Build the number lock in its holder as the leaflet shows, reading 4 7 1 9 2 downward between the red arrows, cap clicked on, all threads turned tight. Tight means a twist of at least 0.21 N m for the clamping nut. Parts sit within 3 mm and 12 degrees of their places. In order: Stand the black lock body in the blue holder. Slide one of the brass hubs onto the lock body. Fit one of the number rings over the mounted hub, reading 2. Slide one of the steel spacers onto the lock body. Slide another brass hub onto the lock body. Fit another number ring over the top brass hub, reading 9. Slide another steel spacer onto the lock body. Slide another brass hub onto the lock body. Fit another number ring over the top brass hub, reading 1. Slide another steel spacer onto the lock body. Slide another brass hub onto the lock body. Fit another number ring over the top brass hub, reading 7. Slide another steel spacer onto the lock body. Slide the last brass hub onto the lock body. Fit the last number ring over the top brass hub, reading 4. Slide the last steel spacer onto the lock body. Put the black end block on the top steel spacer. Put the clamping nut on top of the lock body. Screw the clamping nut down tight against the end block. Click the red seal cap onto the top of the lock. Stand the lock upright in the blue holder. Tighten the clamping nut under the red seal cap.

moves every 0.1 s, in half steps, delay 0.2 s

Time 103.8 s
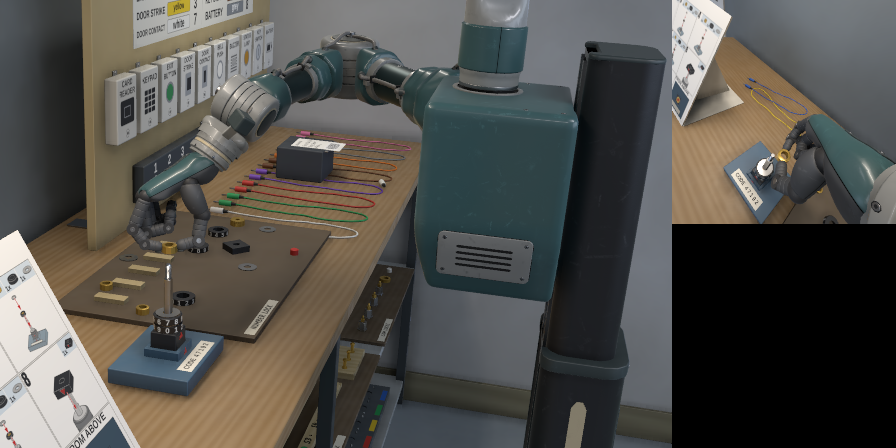C518 R452609538508596472403500475007t518530607i519561608m507543567r490542559l479540554e508557633

hold
hold
R498514498
R498526500500500502500
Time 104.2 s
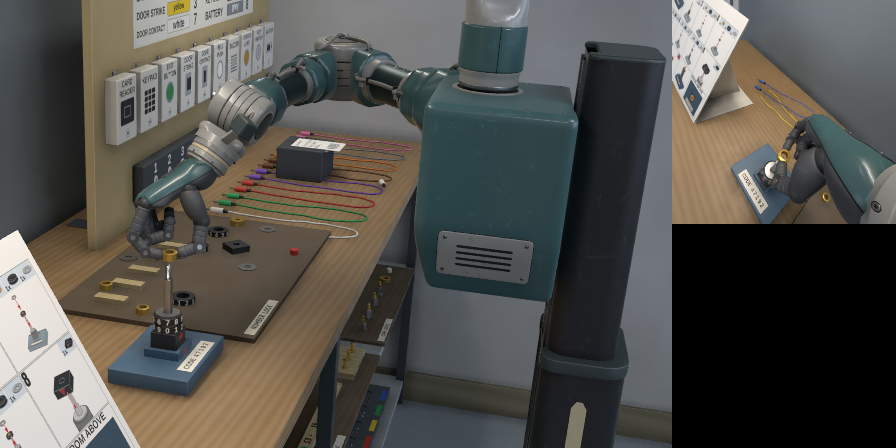C518 R453610537509596472404501472007t518530607i519561608m507543567r490542559l479540554e507557633

R500532500
R502530498
R502524496
R502518496
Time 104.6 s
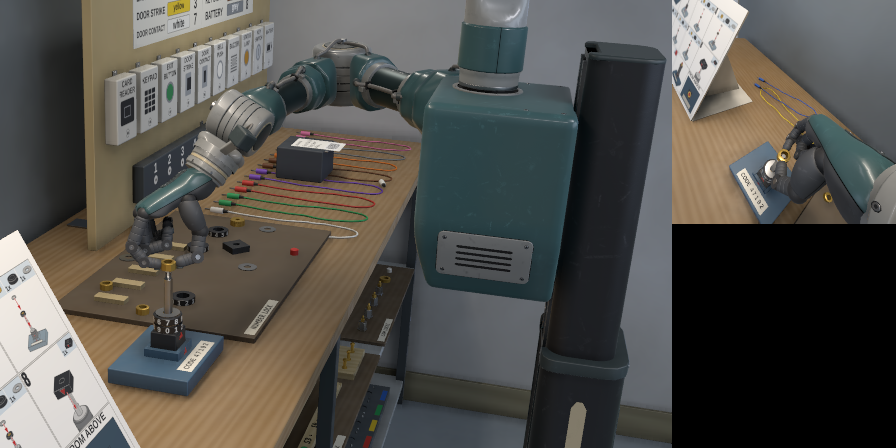C518 R453615537508596472404500472007t518530607i519561608m507543567r490542559l479540554e507561633

hold
hold
hold
R502516498e502502502
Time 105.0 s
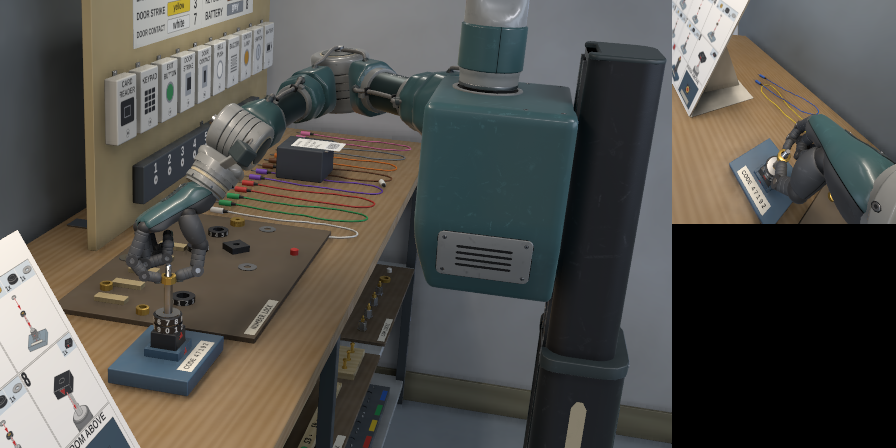C518 R453618537508596472404500472007t518530607i519561608m507543567r490542559l479540554e507562633

R502534498
R502544498
R500542498
R502534498
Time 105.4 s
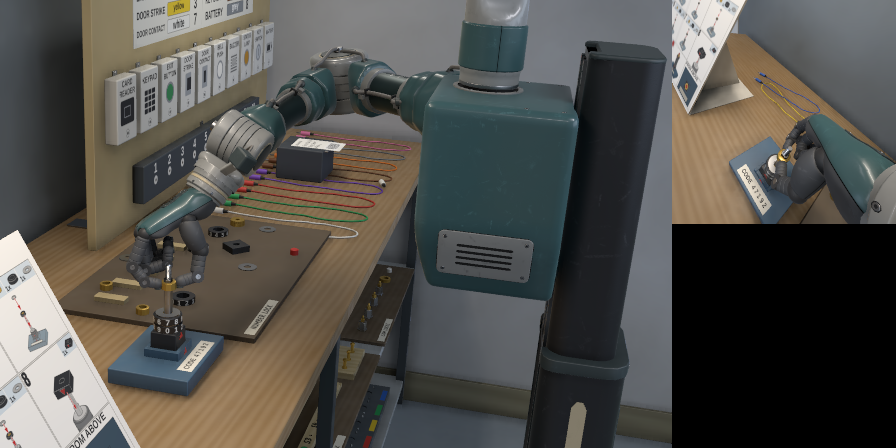C518 R453621537508596472404500472007t518530607i519561608m507543567r490542559l479540554e507563633

R502522498
R502510498
hold
hold
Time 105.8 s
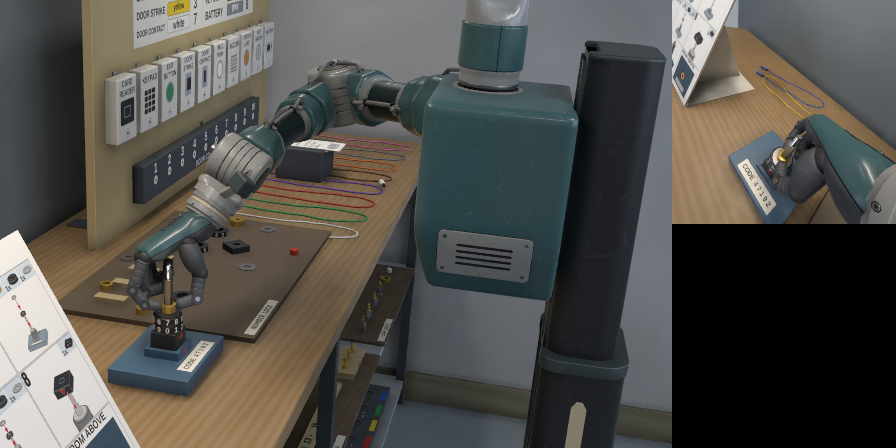C518 R453628537508596472404500472007t518530607i519561608m507543567r490542559l479540554e507568632

Rt500502499i500495498m500501499r500500499
Rt500501500i500497499
Rt499500500i501500500m500499500r500500501
Rt500499500i501501500m500499501r500500501
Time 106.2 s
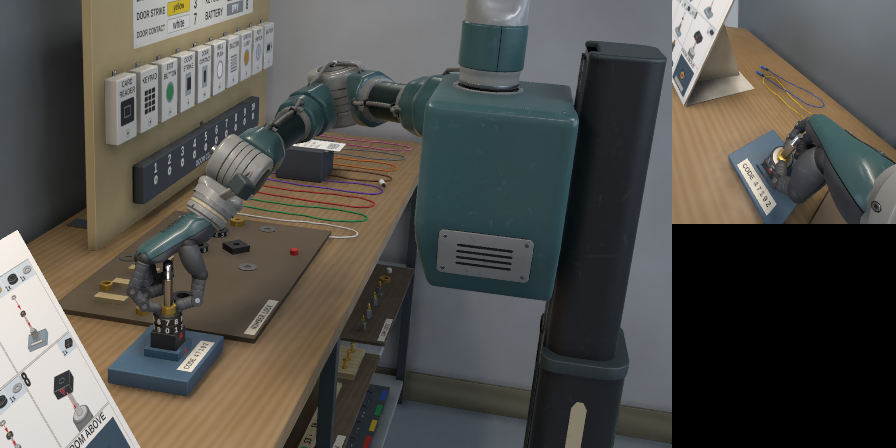C518 R453628537508596472404500472007t518530606i518561608m507544566r490542559l479540554e507568632

Rt500497500i500502500
Rt500497501i500502500
Rt499496501i499503500
Rt498490500i498511499m500500503r500500502l500500502
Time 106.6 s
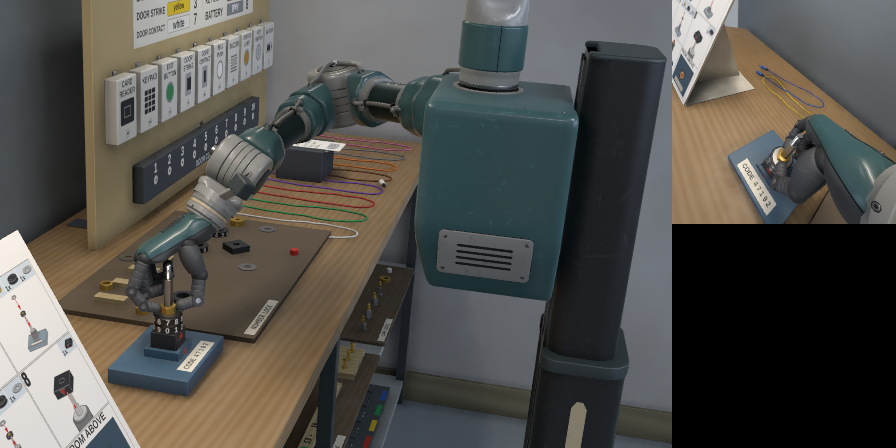C518 R453629537508596472404500472009t518529606i519563608m507543567r490542560l479540554e507568632

Rt497484502i497518499m500500505
Rt496485502i497516499m500500505r500500502
Rt499494500i499506500m500500504r500500502l500500502
Rt500501499i500499500r500500502
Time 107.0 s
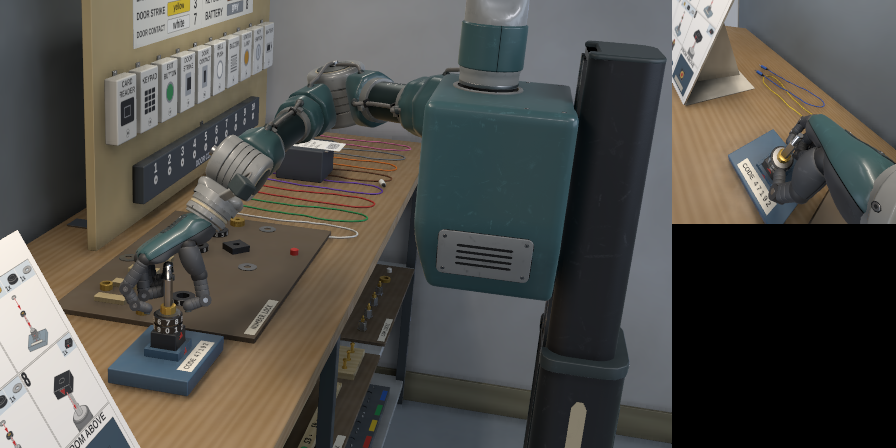C518 R453629537508596472404500472029t516516608i516577607m507543571r490542562l478540555e507568632

Rt501503499r500500502l500500502
R500496496r500500502
R500494498
R502482498t500501500r500499501l501500501
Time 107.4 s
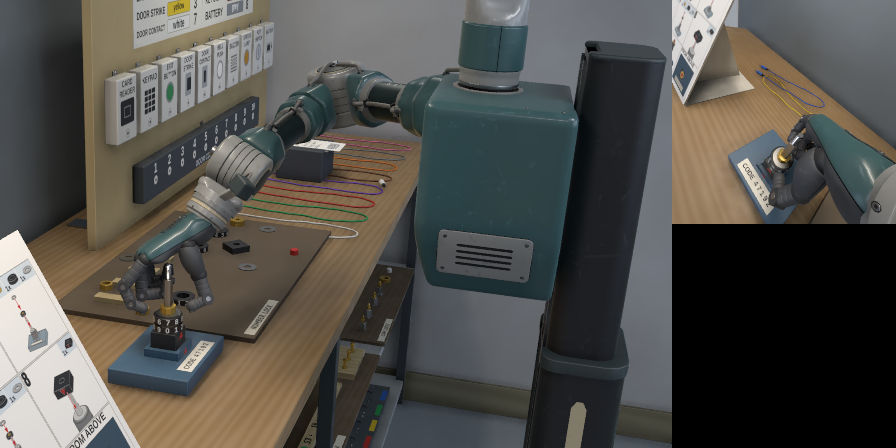C518 R453629537508596472404500472031t515515607i516579607m507543574r490542564l478540558e507568632

R502462498500498500500r500499501
R502436498500496500500l500499501e504454506
R500412502500492500500l500499501
R499414522500490500500
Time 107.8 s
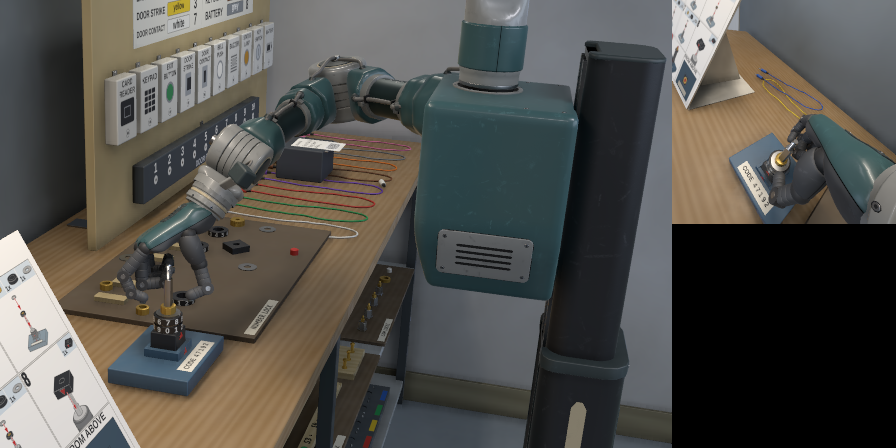C518 R453623537508596472404500471030t515516607i516579607m507543574r490541566l479540559e507566632

R498442560500488500500
R497476592500488502500
R497500606500488502500
R499512606500490502500
